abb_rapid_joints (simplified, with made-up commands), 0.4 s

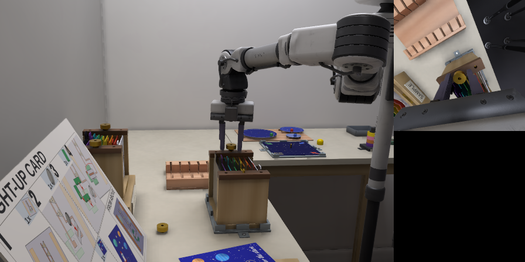R joints -85 108 87 136 76 79 -142, 561 86 163, 0 0 -100, -100 -3 0, 35. Torso joints 654. Base. Camera 455 1110 454, 19 -95 -24, -98 -19 1
MoveAbsJ [-84.8,107.5,87.2,136.0,75.8,79.1,-142.0], v10, fine, tool0;
g_MoveTo 35.4;
Set_torso [654.2];
Set_base [0.0,0.0,0.0];

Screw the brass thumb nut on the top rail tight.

MoveAbsJ [-85.0,109.2,87.9,136.0,75.0,77.4,-155.9], v20, fine, tool0;
Set_base [0.0,0.1,0.0];
